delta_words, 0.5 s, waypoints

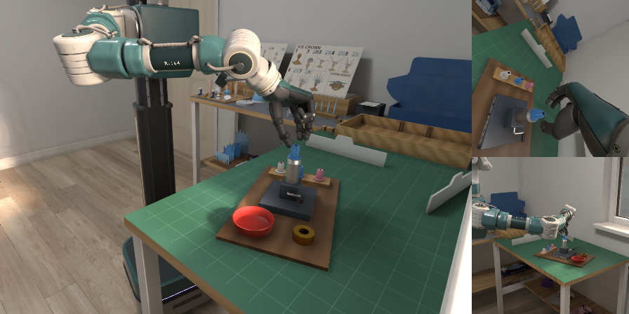R 141 202 604, 32 93 -19, 73 -11 68, 34, tips 15 23 124, 24 72 125, 6 72 125, -10 40 66, -22 39 59. Camera 1179, 1 39 92, 100 -4 0

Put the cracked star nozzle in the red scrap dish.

R down 22 tipaway 0 close 2t500501501i500497500m500498500r499500500l501499499
